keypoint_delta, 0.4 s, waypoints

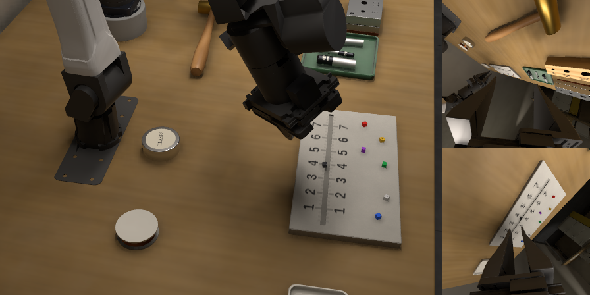R 89 542 626, 44 90 -1, 74 -35 58, 20. L 21 501 1018, 25 64 -73, 78 31 54, 75. Camera 624, -1 68 73, 100 1 0

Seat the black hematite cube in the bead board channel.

R522509493514494498485505524
